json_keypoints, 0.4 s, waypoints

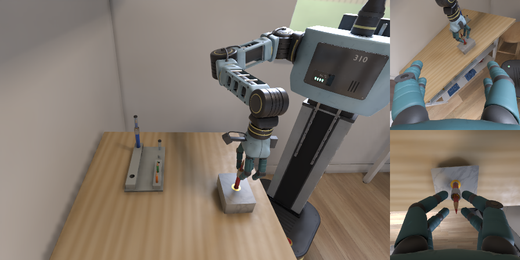R 505 -64 120, 1 0 -100, -70 -71 0, 23, tips 19 -20 131, 19 20 131, -19 20 131, -19 -19 131. L 407 238 319, 42 -70 -57, -88 -19 -43, 112, tips 19 66 131, 19 -66 131, -19 -66 131, -19 66 131. Base. Camera 957 97 551, -64 -52 -56, -67 74 8
{"right": {"points": [504.2, -63.5, 240.5, 520.1, -48.5, 120.5, 489.6, -79.4, 120.4], "thumb": [18.7, -19.7, 131.1], "index": [18.6, 19.9, 131.0], "middle": [-18.6, 19.6, 131.1], "ring": [-18.6, -19.4, 130.8]}, "left": {"points": [355.9, 322.4, 387.6, 348.6, 225.6, 291.1, 465.0, 250.0, 347.7], "thumb": [18.6, 66.1, 131.0], "index": [18.6, -66.2, 131.0], "middle": [-18.6, -66.2, 131.0], "ring": [-18.6, 66.2, 131.0]}, "base": [0.0, 0.0, 0.000]}

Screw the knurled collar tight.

{"right": {"points": [499.8, -82.4, 240.7, 492.5, -62.3, 120.6, 506.4, -103.6, 120.8], "thumb": [18.7, -19.6, 131.2], "index": [18.6, 19.6, 131.0], "middle": [-18.6, 18.9, 131.0], "ring": [-18.6, -18.9, 130.8]}, "left": {"points": [355.8, 322.2, 387.7, 348.7, 225.6, 291.0, 465.0, 249.9, 347.8]}}
